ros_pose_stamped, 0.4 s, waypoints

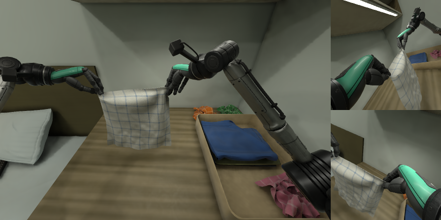R 596 -13 1098, 16 42 -89, 95 18 25, 0, tips 16 46 125, 22 54 127, 7 51 127, -13 47 121, -28 49 110. L 590 244 1097, 10 -60 -79, -48 67 -57, 0, tips 12 -46 123, 21 -49 125, 4 -53 129, -13 -48 122, -28 -49 109. Base. Head 0 24. Camera 159 0 1296, 84 0 -54, 0 -100 0
right_pose: {position: {x: 0.5959, y: -0.0127, z: 1.0983}, orientation: {x: -0.601, y: -0.765, z: -0.221, w: 0.071}}
right_gripper: {position: 0.0000}
right_thumb: {thumb_x: 0.0161, thumb_y: 0.0461, thumb_z: 0.1248}
right_index: {index_x: 0.0222, index_y: 0.0536, index_z: 0.1266}
right_middle: {middle_x: 0.0070, middle_y: 0.0506, middle_z: 0.1269}
right_ring: {ring_x: -0.0130, ring_y: 0.0473, ring_z: 0.1214}
right_little: {little_x: -0.0276, little_y: 0.0494, little_z: 0.1095}
left_pose: {position: {x: 0.5899, y: 0.2442, z: 1.0969}, orientation: {x: 0.252, y: -0.913, z: 0.320, w: 0.035}}
left_gripper: {position: 0.0000}
left_thumb: {thumb_x: 0.0115, thumb_y: -0.0464, thumb_z: 0.1227}
left_index: {index_x: 0.0212, index_y: -0.0486, index_z: 0.1251}
left_middle: {middle_x: 0.0037, middle_y: -0.0529, middle_z: 0.1285}
left_ring: {ring_x: -0.0126, ring_y: -0.0477, ring_z: 0.1220}
left_little: {little_x: -0.0278, little_y: -0.0494, little_z: 0.1092}
base: {forward: 0.0000, left: 0.0000, turn_left: 0.000}
head: {pan: 0.000, tilt: 0.422}

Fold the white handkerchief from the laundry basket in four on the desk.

right_pose: {position: {x: 0.6067, y: -0.0245, z: 1.0787}, orientation: {x: -0.613, y: -0.759, z: -0.210, w: 0.061}}
right_thumb: {thumb_x: 0.0200, thumb_y: 0.0845, thumb_z: 0.1030}
right_index: {index_x: 0.0185, index_y: 0.0270, index_z: 0.1134}
right_middle: {middle_x: 0.0048, middle_y: 0.0371, middle_z: 0.1194}
right_ring: {ring_x: -0.0130, ring_y: 0.0472, ring_z: 0.1214}
right_little: {little_x: -0.0276, little_y: 0.0493, little_z: 0.1095}
left_pose: {position: {x: 0.6043, y: 0.2305, z: 1.0782}, orientation: {x: 0.249, y: -0.914, z: 0.318, w: 0.033}}
left_thumb: {thumb_x: 0.0202, thumb_y: -0.0787, thumb_z: 0.1039}
left_index: {index_x: 0.0186, index_y: -0.0273, index_z: 0.1139}
left_middle: {middle_x: 0.0049, middle_y: -0.0362, middle_z: 0.1187}
left_ring: {ring_x: -0.0125, ring_y: -0.0474, ring_z: 0.1218}
left_little: {little_x: -0.0278, little_y: -0.0501, little_z: 0.1093}
